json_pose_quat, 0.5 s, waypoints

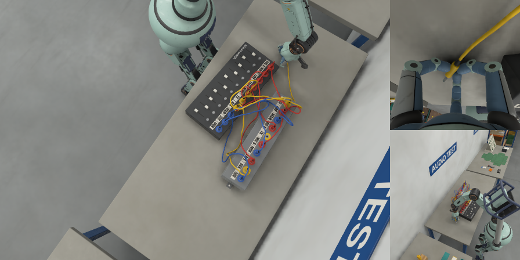R 449 68 855, -13 16 -98, -76 -65 -1, 8, tips 0 -17 131, 9 7 129, -3 6 131. Base. Camera 433 -694 2143, -11 17 -98, 84 54 0
{"arm": {"position": [0.449, 0.068, 0.855], "rotation": [0.047, -0.904, 0.413, 0.095], "gripper": 0.008, "thumb": [0.000, -0.017, 0.131], "index": [0.009, 0.007, 0.129], "middle": [-0.003, 0.006, 0.131]}, "base": [0.000, 0.000, 0.000]}

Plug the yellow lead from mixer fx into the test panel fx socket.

{"arm": {"position": [0.500, 0.026, 0.963], "rotation": [0.174, -0.922, 0.344, 0.040], "gripper": 0.000, "thumb": [0.000, -0.006, 0.125], "index": [0.000, 0.000, 0.121], "middle": [0.005, -0.008, 0.121]}}
